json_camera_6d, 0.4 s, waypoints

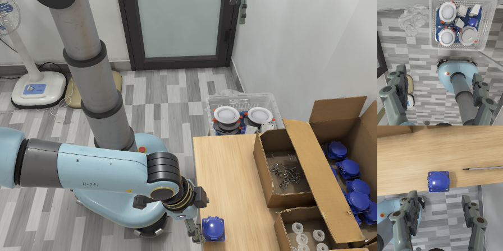R 27 221 680, 33 58 74, -1 79 -62, 76. L 181 -405 1052, -1 61 79, 7 79 -61, 104. Camera 1541, 1 -61 -79
{"right": {"position": [0.027, 0.221, 0.680], "rotation": [0.943, -0.200, -0.265, -0.006, 0.788, -0.616], "gripper": 0.076}, "left": {"position": [0.181, -0.405, 1.052], "rotation": [0.998, -0.049, 0.049, 0.069, 0.791, -0.608], "gripper": 0.104}}

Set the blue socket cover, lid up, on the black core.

{"right": {"position": [0.021, 0.215, 0.672], "rotation": [0.943, -0.198, -0.267, -0.006, 0.793, -0.609], "gripper": 0.076}, "left": {"position": [0.181, -0.405, 1.052], "rotation": [0.998, -0.049, 0.049, 0.069, 0.792, -0.607], "gripper": 0.104}}
